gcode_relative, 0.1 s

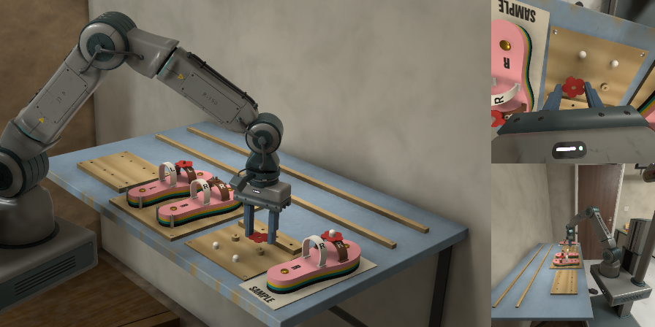R 294 -497 48, 0 0 -100, -10 99 0, 43. Base. Camera -775 -1236 719, 75 55 -37, 60 -80 3

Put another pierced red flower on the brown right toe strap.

G91 G1 X8.7 Y16.9 Z14.0 A0.0 B0.0 C0.0 S39.4
